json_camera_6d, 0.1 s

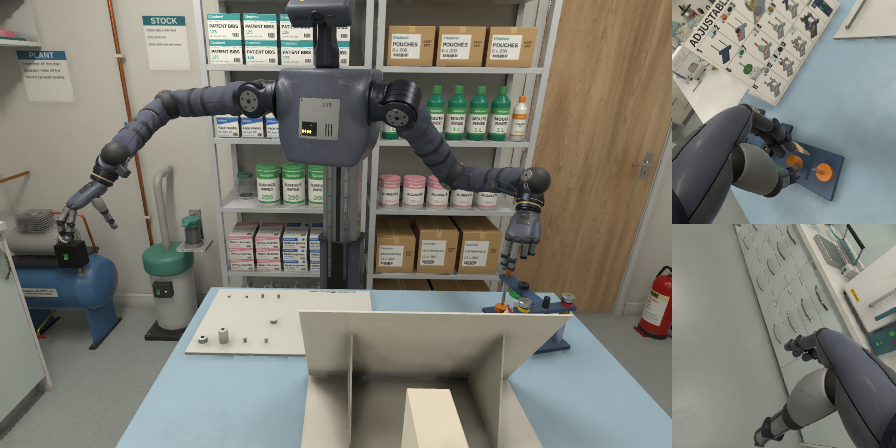R -680 19 1108, -1 93 37, -70 25 -67, 96, tips 15 -12 123, 21 106 124, 4 106 125, -13 107 122, -28 104 102. L 443 100 1017, -1 93 36, 51 -30 81, 16, tips 15 -30 125, 24 -61 126, 6 -62 126, -10 -43 56, -22 -42 51. Base. Camera 615, 1 -93 -37
{"right": {"position": [-0.680, 0.019, 1.108], "rotation": [0.714, 0.263, -0.648, -0.700, 0.253, -0.668], "gripper": 0.096, "thumb": [0.015, -0.012, 0.123], "index": [0.021, 0.106, 0.124], "middle": [0.004, 0.106, 0.125], "ring": [-0.013, 0.107, 0.122], "little": [-0.028, 0.104, 0.102]}, "left": {"position": [0.443, 0.100, 1.017], "rotation": [-0.860, -0.190, 0.473, 0.510, -0.301, 0.806], "gripper": 0.016, "thumb": [0.015, -0.030, 0.125], "index": [0.024, -0.061, 0.126], "middle": [0.006, -0.062, 0.126], "ring": [-0.010, -0.043, 0.056], "little": [-0.022, -0.042, 0.051]}, "base": [0.000, 0.000, 0.000]}

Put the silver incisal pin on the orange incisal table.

{"right": {"position": [-0.680, 0.019, 1.108], "rotation": [0.714, 0.263, -0.648, -0.700, 0.253, -0.668], "gripper": 0.096, "thumb": [0.015, -0.012, 0.123], "index": [0.021, 0.106, 0.124], "middle": [0.004, 0.106, 0.125], "ring": [-0.013, 0.107, 0.122], "little": [-0.028, 0.104, 0.102]}, "left": {"position": [0.440, 0.070, 1.008], "rotation": [-0.860, -0.190, 0.473, 0.510, -0.302, 0.805], "gripper": 0.048, "thumb": [0.015, -0.012, 0.125], "index": [0.024, -0.081, 0.126], "middle": [0.006, -0.081, 0.126], "ring": [-0.010, -0.042, 0.060], "little": [-0.022, -0.041, 0.054]}, "base": [0.000, 0.000, 0.000]}
